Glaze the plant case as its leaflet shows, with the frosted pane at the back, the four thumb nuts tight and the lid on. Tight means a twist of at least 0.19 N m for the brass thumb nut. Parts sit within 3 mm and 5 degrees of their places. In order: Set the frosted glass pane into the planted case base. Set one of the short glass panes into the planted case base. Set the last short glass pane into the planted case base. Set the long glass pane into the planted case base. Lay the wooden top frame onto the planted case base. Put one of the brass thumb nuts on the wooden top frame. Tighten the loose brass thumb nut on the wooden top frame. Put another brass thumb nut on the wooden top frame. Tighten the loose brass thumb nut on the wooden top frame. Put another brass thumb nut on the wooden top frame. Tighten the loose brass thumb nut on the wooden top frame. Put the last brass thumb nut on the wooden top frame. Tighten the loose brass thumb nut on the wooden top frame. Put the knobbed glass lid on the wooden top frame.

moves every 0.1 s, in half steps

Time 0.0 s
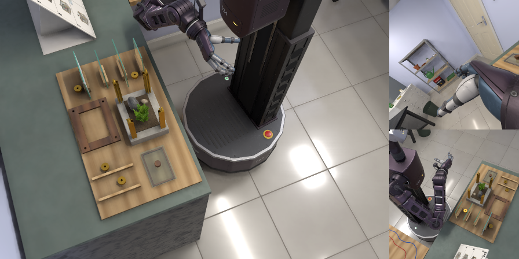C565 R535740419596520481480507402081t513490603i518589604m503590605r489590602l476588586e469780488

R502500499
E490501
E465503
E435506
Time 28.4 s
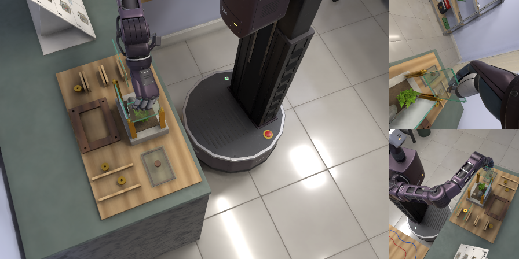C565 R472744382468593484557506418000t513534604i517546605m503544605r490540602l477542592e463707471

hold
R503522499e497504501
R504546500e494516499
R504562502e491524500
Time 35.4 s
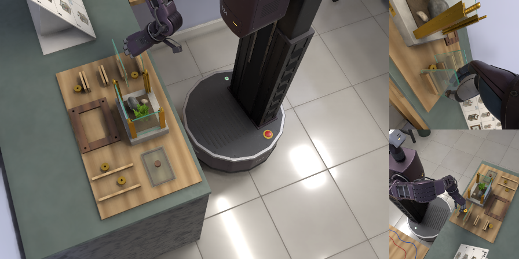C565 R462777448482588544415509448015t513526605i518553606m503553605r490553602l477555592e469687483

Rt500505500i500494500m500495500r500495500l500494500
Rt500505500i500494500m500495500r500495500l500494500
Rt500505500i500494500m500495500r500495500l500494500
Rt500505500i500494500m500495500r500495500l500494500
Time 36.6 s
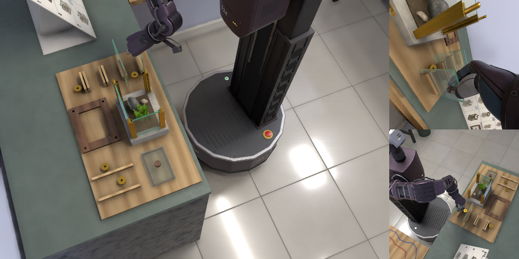C565 R462777448482588544415509448000t513533604i518546606m503544604r489540603l477541591e469687483

hold
R503486499
R503464499
R501446498500494500500
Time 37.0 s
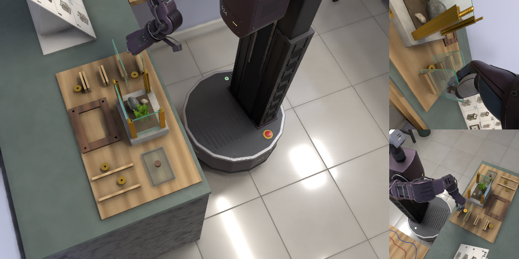C565 R462775447482588544415509448000t514533604i519545606m503543604r490540603l477540591e469685484

R502438496500484500500e518460542
R503438493500474500500e518462546
R503442488500466500500e514470549
R501446483500462500500e510478549
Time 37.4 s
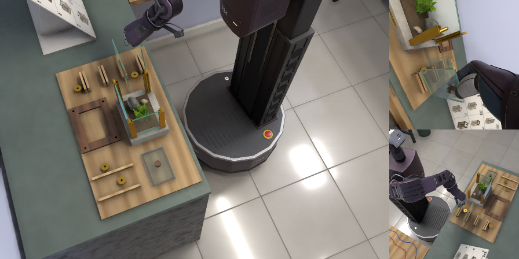C565 R462762446475588541425509434000t514533604i519545606m503543604r490540603l477540591e473678494

R502448477500462500500
R501448474500462500500
R500450471500460500500
R500452471500460500500t499510497i498492497m500498499
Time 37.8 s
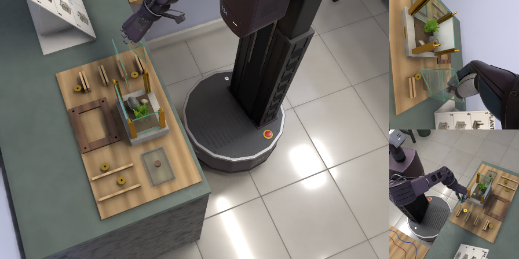C565 R461751441464588532446509416000t514533604i519545606m503543604r490540603l477540591e474675503

R501452470500462500500
R501452470500462500500
R500452467500462500500
R500454467498462499500e496504522
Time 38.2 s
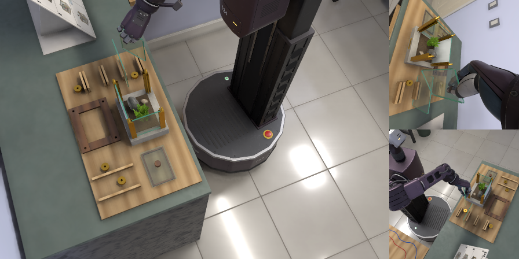C565 R461741434457588521471509405000t513533605i517546606m503543604r490540603l477540591e473676509

R500456467498462499500e496506518
R498456466500460500500e491510514
R498458466500460500500e486514507
R497458463500460500500
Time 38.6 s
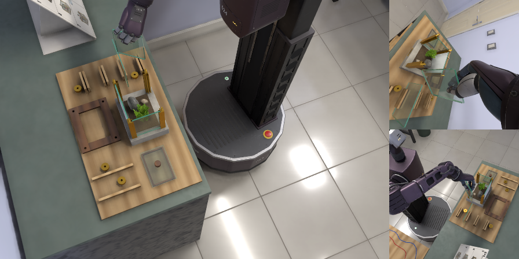C565 R460732427453588509499509400000t513533605i517546606m503543604r490540603l477540591e471677511

R499460460500460500500
R498468457500460500500
R497482454499462502500
R497504459499462502500
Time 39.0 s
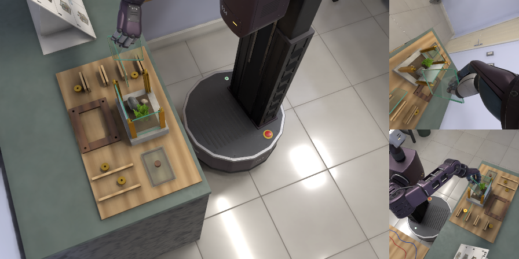C565 R459726418453588495526509404000t513533605i517546606m503543604r490540603l477540591e467682508

R498530471500460500500
R501542485498464499500
R501538494498472499500e477536502
R504524497499482502500
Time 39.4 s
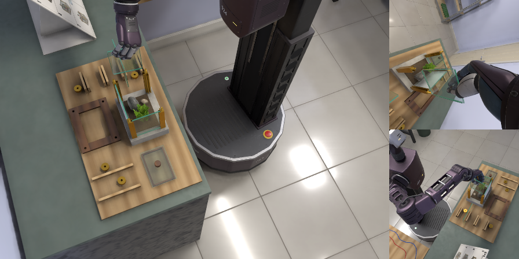C565 R459733414456588483549509414000t513533605i517546606m503543604r490540603l477540591e461691506

R504510497
R505502498500498500500
hold
hold
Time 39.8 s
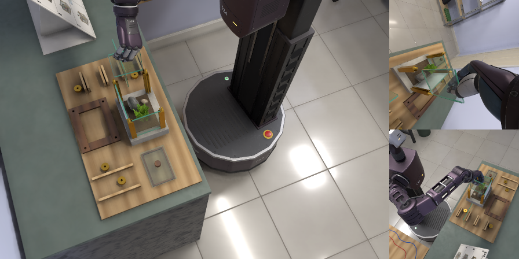C565 R459735414456588482553509415000t513533605i517546606m503543604r490540603l477540591e460692506

R502502501500494500500
R504506500502488501500
R504514500502488501500
R503522499
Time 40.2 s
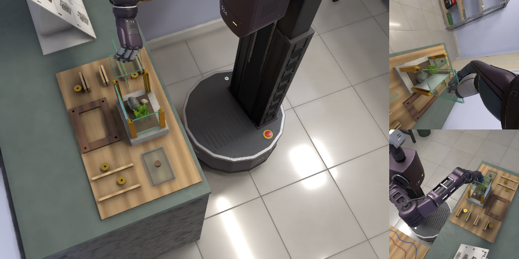C565 R459736414457588480557509419000t513533605i517546606m503543604r490540603l477540591e459694506

R503520499500498500500
R503516499
R504508500
Ri500492497m501497499r499499499
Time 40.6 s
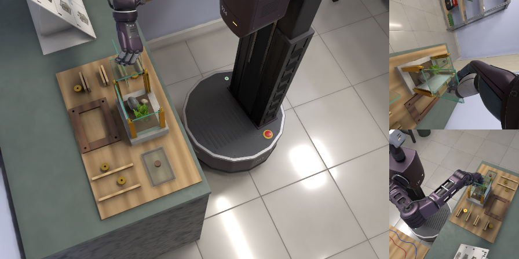C565 R459740414457588479558509419000t513533605i517546606m503543604r490540603l477540591e458696506

hold
hold
R503502499
R503506499
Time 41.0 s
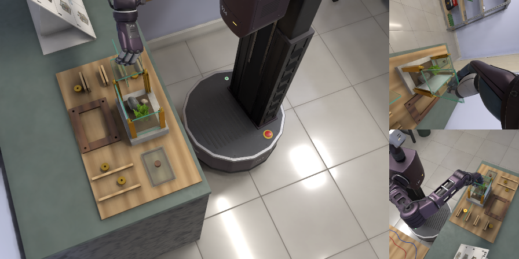C565 R459740414457588479558509419000t513533605i517545606m504543604r489540602l477540591e458696506

R503508499
R503508499
R503510499
R503510499
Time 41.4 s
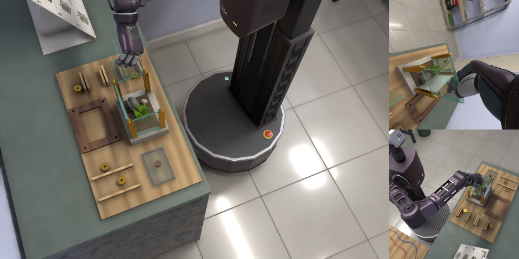C565 R459742414457588479558509419000t513533605i517545606m504543604r489540602l477540591e457697506

R503510499
R503508499
hold
hold
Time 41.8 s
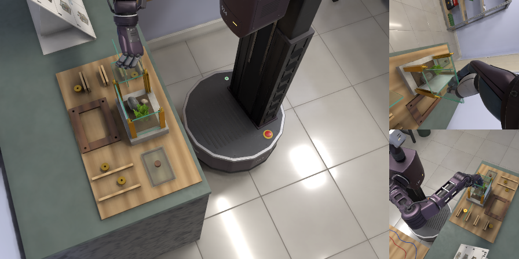C565 R459744414457588479558509419000t513533605i517545606m504543604r489540602l477540591e457698506

hold
R504524500e501500498
R504548500
R504562497
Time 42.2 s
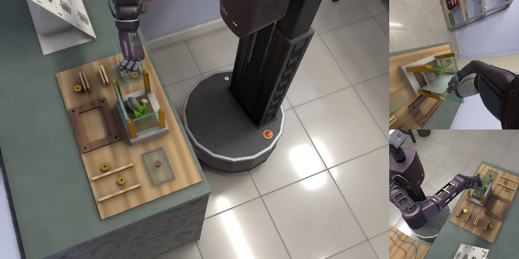C565 R459750414457588479558509419000t513533605i517545606m504543604r489540602l477540591e457698505

R503566499
R503568499501502503500
R503564499e493518486
R505556498e494516488
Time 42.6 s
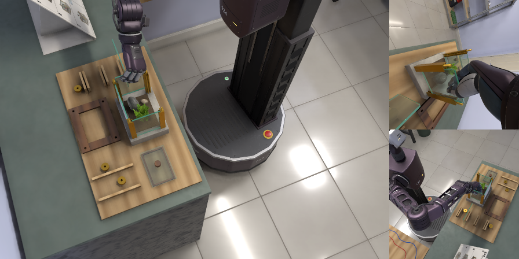C565 R459764414456588480557510419000t513533605i517545606m504543604r489540602l477540591e455703503

R503542499e495514491
R503522499
hold
R503500499
hold
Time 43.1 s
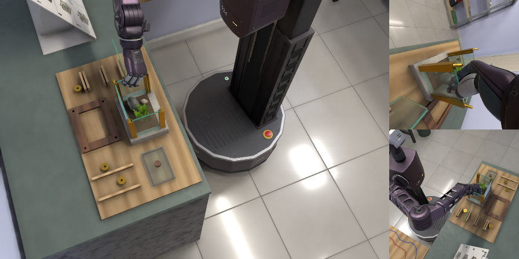C565 R459768414456588480557510419000t513533605i517545606m504543604r489540602l477540591e454705502

hold
Rt499505499i500496499m500498499r501500500
Rt499500500i500499500m500499500r500499500
Rt500498500i500502500m500502500r500502500l500502500
Rt500496500i500504500m500505500r499505500l500504500
Rt500490499i500512499m500512500r498517501l499513501
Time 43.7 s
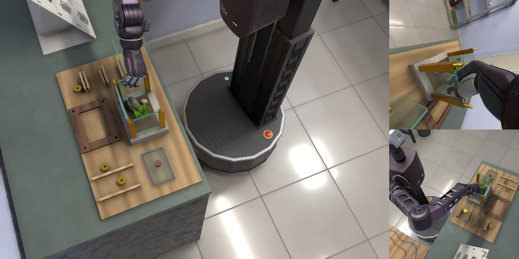C565 R459768414456588480557510419005t513530605i518548606m504546604r488543602l477543591e454705502

Rt500490499m500511501r500514500l499516501
Rt500494500i500507500m500508501r501508499l500512500
Ri500502500r502505499l500507500
Rr501503500l501503500
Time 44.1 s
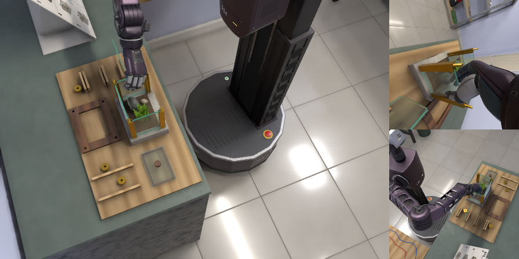C565 R459768414456588480557510419022t513522605i518557606m504556605r489556602l476558592e454705502

hold
hold
hold
R504476500
R501452498
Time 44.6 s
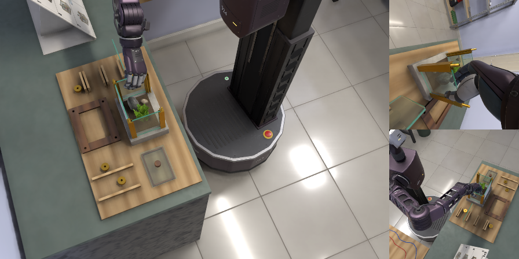C565 R459765414456588480557510419022t513522605i518557606m504556605r489557602l477559592e454704502

R489442490
R478446485499502497500
R480454486497510492500
R486462493495520487500
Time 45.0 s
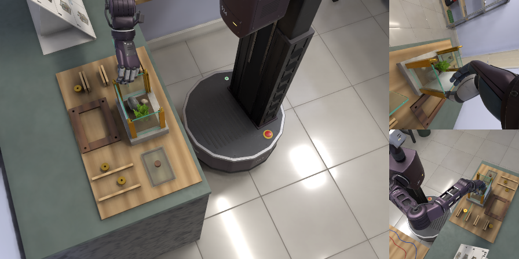C565 R455755411459589481554507416022t513522605i518557606m504556605r489557602l477559592e455702503

R492468503492526483500e506482516
R496472514492530481500
R497478521492532479500
R495486524492532479500
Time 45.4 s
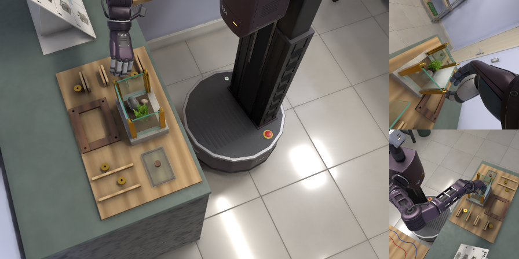C565 R454750414467593483537497407022t513522605i518557606m504556605r489557602l477559592e456699507

R492494525492530481500
R493500528492530479500
R493502528492530479500
R493504528492530479500e505496536
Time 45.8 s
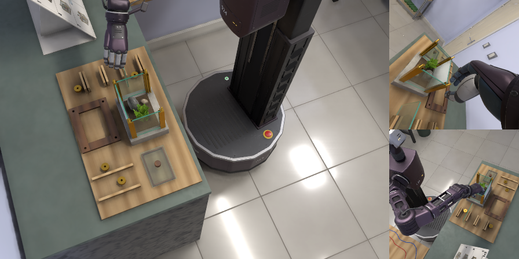C565 R452750421479596484512486402022t513522605i518557606m504556605r489557602l477559592e457699514

R493508528492530479500e506496534
R493508528492532479500
R493510528492532481500
R493510528492530481500
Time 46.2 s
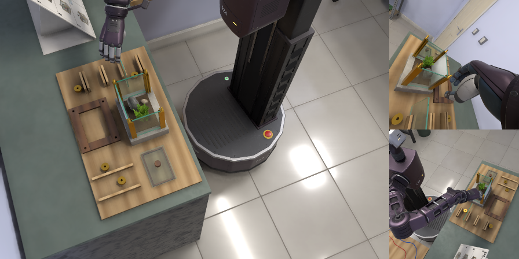C565 R451752427490598481487480403022t513522605i518557606m504556605r489557602l477559592e458699521

R494512526492530479500
R494514526492530479500
R492514525492530479500
R494516526491530478500
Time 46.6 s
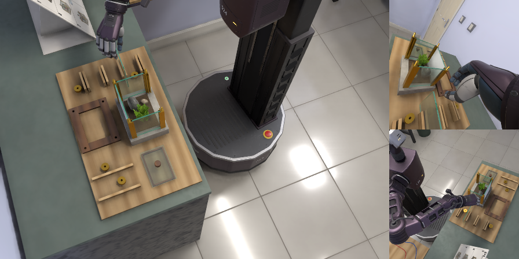C565 R449755432501597476464478409022t513522605i518557606m504556605r489557602l477559592e458702528

R495518524492532479500
R496518522492532479500
R494520522492530479500
R495522520492530479500
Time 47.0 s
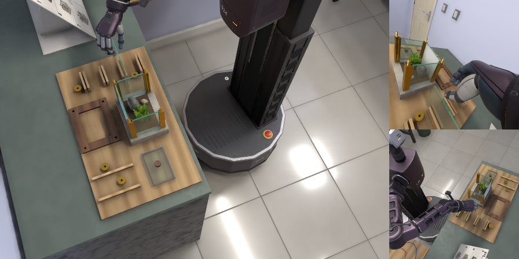C565 R448759437510595469442480421022t513522605i518557606m504556605r489557602l477559592e457708534

R498524519492532479500
R497526516492532481500e500528520
R498528513492530481500e499526515
R500528509492530479500e498526510
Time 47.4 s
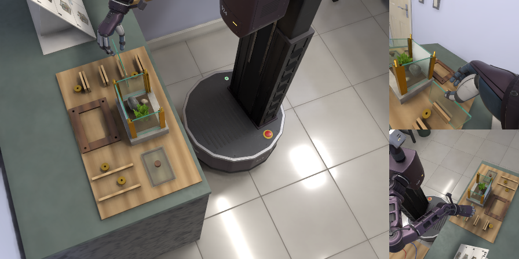C565 R447765440516591461423486437022t513522605i518557606m504556605r489557602l477559592e457714538

R500524504493524481500e497520505
R501520503495520487500e496520503
Re498512504
R502504501499504497500
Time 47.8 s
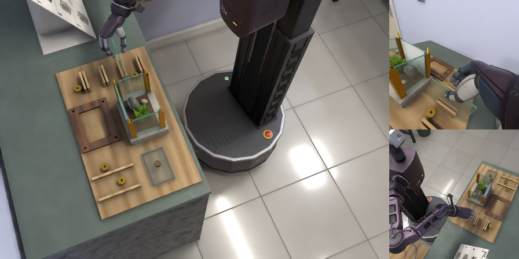C565 R447768440518588456416491447022t513522605i518557606m504556605r489557602l477559592e456718538

hold
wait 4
R502498496
hold
hold
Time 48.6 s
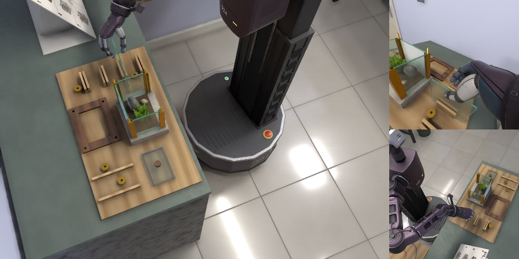C565 R447768440519588456416491447022t513522605i518557606m504556605r489557602l477559592e456718538

hold
R503510499
R502518501
R502526501
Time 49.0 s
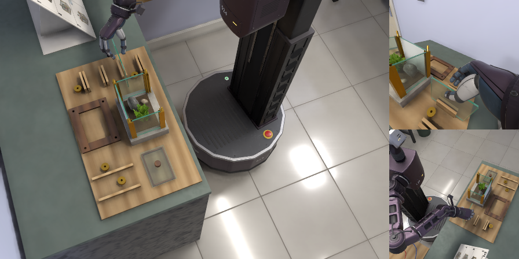C565 R447770440519588456416491447022t513522605i518557606m504556605r489557602l477559592e456719538

R502528501
R503526499
R503518499
R503510499
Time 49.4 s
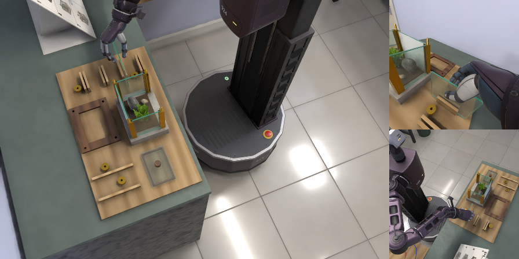C565 R447775440519588456416491447022t513522605i518557606m504556605r489557602l477559592e455723538

hold
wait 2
Rt500507500i500494500m500495500r500495500l500495500
hold
Rt500507500i500494500m500495500r500495500l500494500
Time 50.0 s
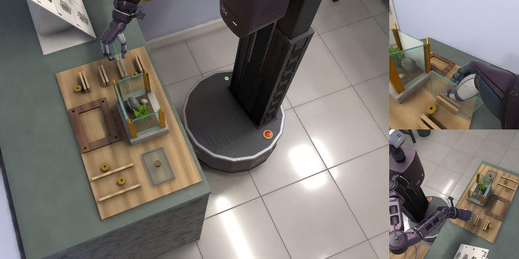C565 R447775440519588456416491447014t513526605i518553606m504553605r489554602l477555592e455723538

Rt500506500i500494500m500495500r500495500l500494500
Rt500506500i500494500m500495500r500495500l500494500
Rt499506500i500493500m500495500r500495500l500494500
Rt499506499i500494499m500495499r500495500l500494500
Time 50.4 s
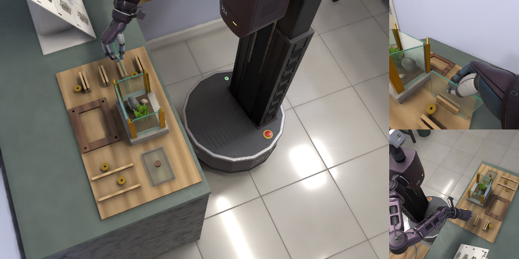C565 R447775440519588456416491447002t513532605i518547606m504547606r489548602l477548592e455723538

Rt500503499i500497499m500499500r500493500l500494500
Rt501508497i500495498m500500499r500493500l500495499
Rt501512495i499493497m500499499
Rt501513495i499492497
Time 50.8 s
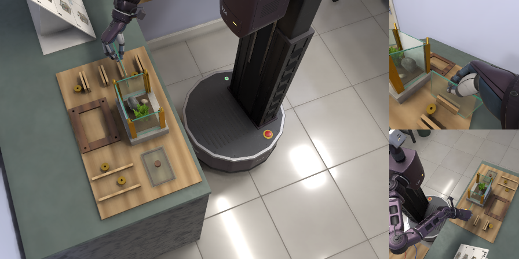C565 R447775440519588456416491447000t513534605i518546606m504545605r489541603l477542591e455723538

Rr501497499
hold
hold
R501474498
R501448498e507466508
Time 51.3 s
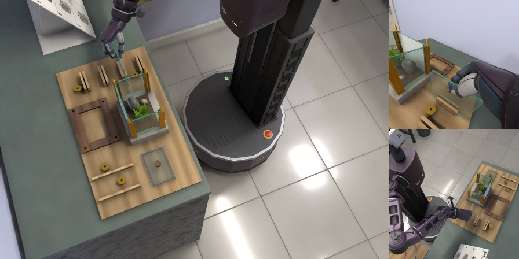C565 R447772440519588456416491447000t513534605i517546606m504545605r489541603l477541591e455722538

R503422499e513448506
R505404498
R507392494
R509386491
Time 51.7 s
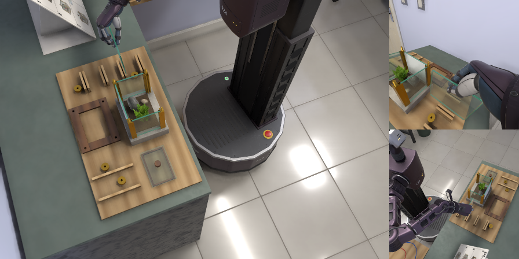C565 R447755440518588456415491447000t513534605i517546606m504545605r490541603l477541591e458711539

R514386484
R521388474e516438481
R533398458e513436462
R544412445e511438448
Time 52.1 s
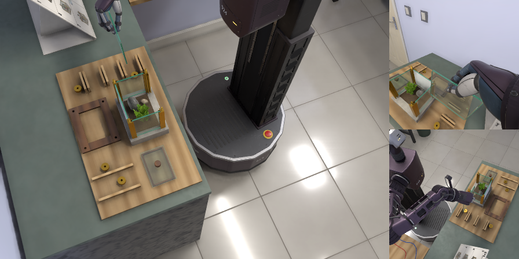C565 R452731434519588456415491447000t513534605i517546606m504545605r490541603l477541591e461699535

R555434431e510442432
R564456420e510446418
R571480412t500511496e511454408
R571498410e512462404
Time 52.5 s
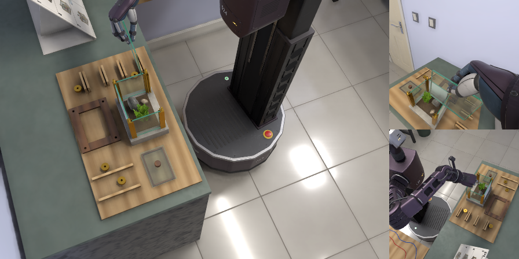C565 R465723417519588456415491447000t513534605i517546606m504545605r490541603l477541591e464688518

R571516412e514472400
R567530419e514486405
R550544442e508500426
R529546467
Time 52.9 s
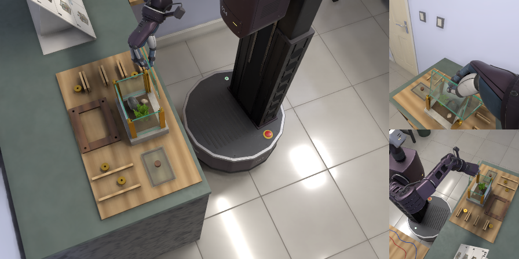C565 R477730403518588456416491447000t513534605i517546606m504545605r490541603l477541591e466684499

R513530486
hold
R502500501
hold
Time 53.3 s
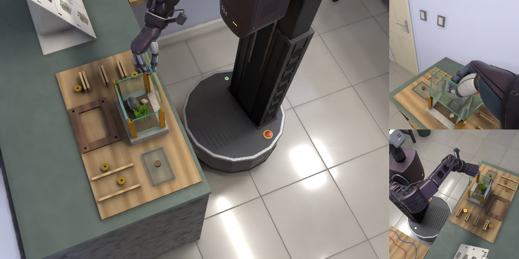C565 R478733402519588456416491447000t513534605i517546606m504545605r490541603l477541591e466685496

hold
R503500499
hold
R504504500500498504500
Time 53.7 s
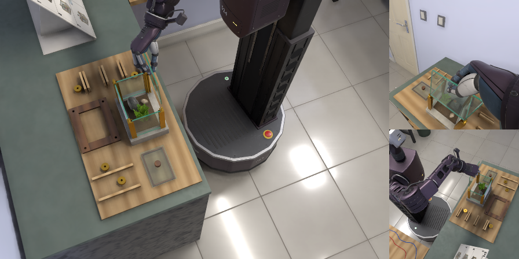C565 R478733402518588456416491447000t513534605i517546606m504545605r490541603l477541591e466685496

R505510498500496509500
R504516497500498509500
R503520499
R503518499
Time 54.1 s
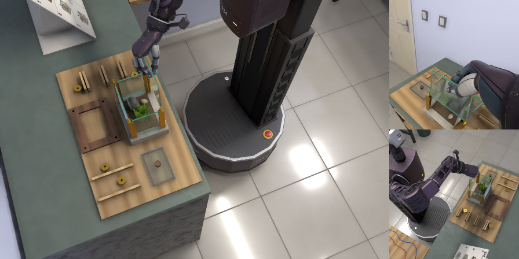C565 R478737402515589456417487446000t513534605i517546606m504545605r490541603l477541591e465686495

R503512499
R503506499
Rt500510496r500497498
hold
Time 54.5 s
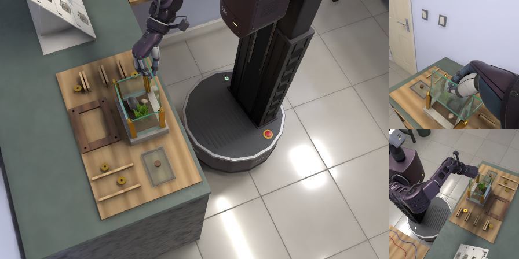C565 R478738402515588456417487446000t513534605i517546606m504545605r489540602l477541591e465687494

hold
R503502499
R503504499
R503508499
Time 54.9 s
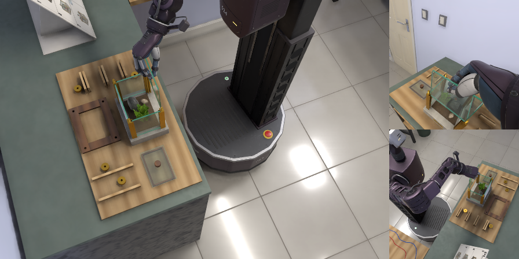C565 R478739402515588456417487446000t513534604i517546606m504544604r489540602l477541591e465687494

R503510499
R503510499
R503510499
R502510501
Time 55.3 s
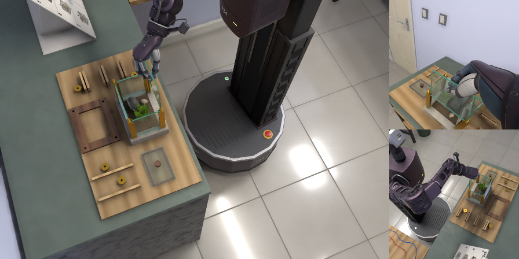C565 R478741401515588456417487446000t513534604i517546606m504544604r489540602l477541591e464689494

R502508501
R502504501
R503502499
hold
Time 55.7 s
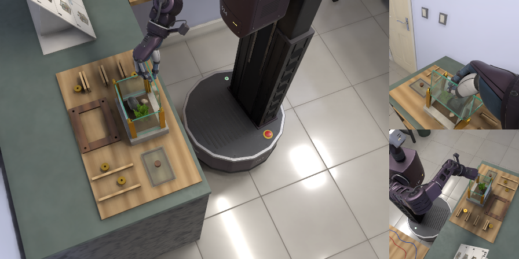C565 R478742402515588456417487446000t513534604i517546606m504544604r489540602l477541591e463689493

hold
hold
R504522500e495508496
R504546500500498500500e488522488
R503562499e484534483
